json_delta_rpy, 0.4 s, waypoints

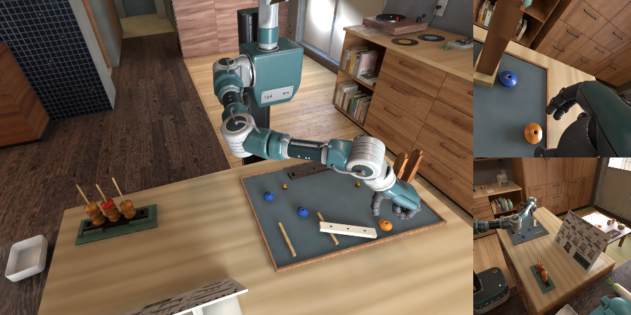R 673 84 872, 1 2 -100, 42 91 2, 46, tips 15 16 125, 23 77 126, 7 77 126, -10 40 66, -21 39 60. Base. Camera 980 -397 1444, -74 20 -64, 30 95 -6

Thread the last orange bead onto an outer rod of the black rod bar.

{"arm": {"position": {"x": -0.7, "y": 4.7, "z": -48.7}, "rotation": {"roll": -0.2, "pitch": -0.3, "yaw": 0.0}, "thumb": {"thumb_x": 0.1, "thumb_y": -0.6, "thumb_z": 0.0}, "index": {"index_x": 0.0, "index_y": 0.3, "index_z": 0.2}, "middle": {"middle_x": 0.0, "middle_y": -0.7, "middle_z": -0.1}, "ring": {"ring_x": 0.0, "ring_y": 0.1, "ring_z": -0.5}, "little": {"little_x": 0.2, "little_y": 0.0, "little_z": 0.1}}, "base": {"forward": -0.1, "left": -0.2, "turn_left": 0.0}}
